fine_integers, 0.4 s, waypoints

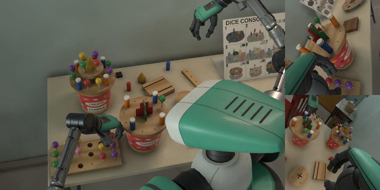R 479 -370 357, -1 0 -100, 49 87 -1, 22, tips 15 28 125, 24 65 126, 7 65 126, -10 40 66, -22 40 59. L 448 116 155, -1 0 -100, -12 99 0, 33, tips 15 -23 124, 24 -71 125, 7 -70 125, -10 -40 66, -21 -39 60. Base. Camera -137 486 1126, 51 -45 -73, -66 -75 0
47879,-36986,35690,-8015,-30295,105,2218,1513,2806,12461,2385,6503,12556,671,6547,12566,-1003,3981,6629,-2169,3959,5913,44807,11584,15534,1936,-31301,55,3277,1454,-2284,12416,2363,-7077,12536,665,-7045,12527,-989,-3991,6590,-2139,-3878,5961,0,0,0

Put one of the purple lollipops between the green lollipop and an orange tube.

47846,-37008,35704,-8016,-30295,102,2221,1510,2814,12461,2383,6506,12554,669,6504,12568,-1005,3982,6629,-2104,3967,5867,44569,11398,7030,989,-31405,94,3303,1477,-2349,12415,2361,-7081,12533,668,-7038,12529,-991,-3995,6605,-2097,-3907,5971,-3,-1,-1
